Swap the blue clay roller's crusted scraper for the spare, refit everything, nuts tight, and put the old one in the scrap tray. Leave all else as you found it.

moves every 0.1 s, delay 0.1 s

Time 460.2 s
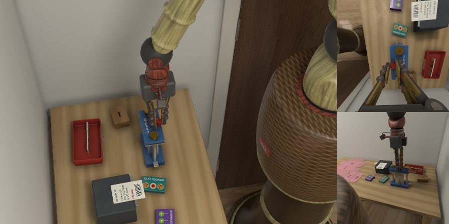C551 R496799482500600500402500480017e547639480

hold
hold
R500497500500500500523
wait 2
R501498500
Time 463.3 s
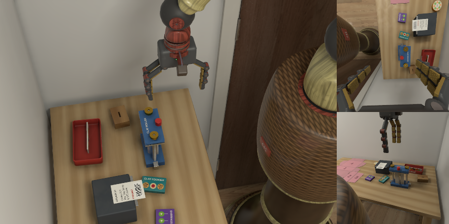C551 R509767482500600500402500481131e576618479

R501499500
hold
hold
hold
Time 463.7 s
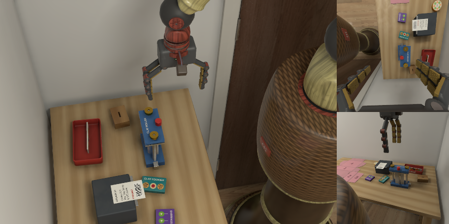C551 R508767481500600500402500481131e576618479

hold
hold
hold
hold
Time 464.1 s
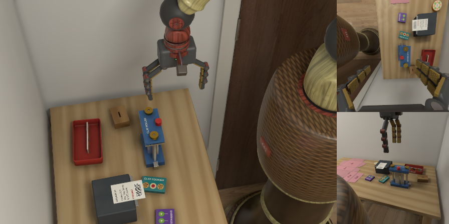C551 R508767481500600500402500481131e576618479

done
